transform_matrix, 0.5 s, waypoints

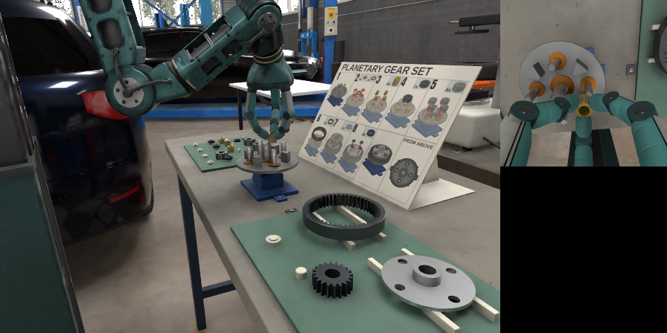R 378 -84 139, 1 0 -100, -71 -71 -1, 14, tips 0 -14 152, 13 8 152, -14 8 152. Base. Camera -18 -715 318, 45 83 -32, 87 -49 -5
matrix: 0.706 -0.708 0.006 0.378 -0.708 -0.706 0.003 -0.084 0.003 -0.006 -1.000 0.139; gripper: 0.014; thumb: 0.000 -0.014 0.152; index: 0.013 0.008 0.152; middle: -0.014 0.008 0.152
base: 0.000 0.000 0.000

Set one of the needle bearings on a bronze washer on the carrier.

matrix: 0.706 -0.708 0.002 0.376 -0.708 -0.706 -0.005 -0.092 0.005 0.002 -1.000 0.131; gripper: 0.001; thumb: 0.000 -0.002 0.146; index: -0.002 -0.001 0.143; middle: 0.002 -0.001 0.143
